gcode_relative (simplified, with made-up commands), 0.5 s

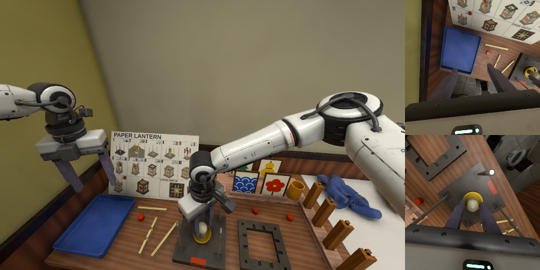R 411 -95 874, 0 0 -100, -39 92 0, 40. L 540 200 1026, 0 0 -100, 0 -100 0, 80. Base. Camera 157 -24 1372, 83 -23 -50, -27 -96 0

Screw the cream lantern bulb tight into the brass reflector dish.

T1 G91 G1 X-0.4 Y0.2 Z0.0 A-0.1 B0.0 C38.2 S36.0
